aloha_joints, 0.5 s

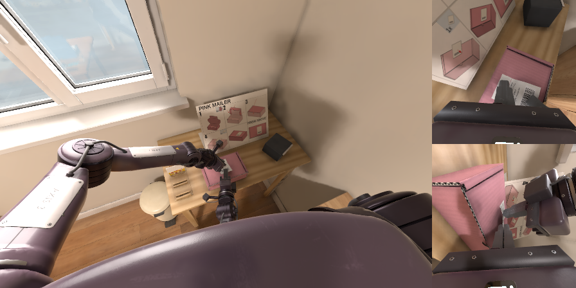R joints -9 15 -58 82 70 -9 -72, 425 -144 90, 92 -27 -29, 31 4 95, 0. L joints 71 3 -122 70 -18 -10 91, 490 -141 83, 26 -52 -82, -89 -45 0, 0. Torso joints 852. Base. Head -14 55. Camera 124 -17 793, 56 -14 -82, -24 -97 0
[1.241, 0.059, -2.121, 1.229, -0.312, -0.175, 1.586, 0.00, -0.159, 0.263, -1.020, 1.438, 1.230, -0.163, -1.261, 0.00, 0.852, 0.000, 0.000, 0.000, -0.245, 0.957]

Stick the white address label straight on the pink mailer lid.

[1.232, 0.050, -2.124, 1.209, -0.312, -0.169, 1.583, 0.00, -0.163, 0.267, -1.021, 1.442, 1.231, -0.162, -1.259, 0.13, 0.852, 0.000, 0.000, 0.000, -0.245, 0.957]
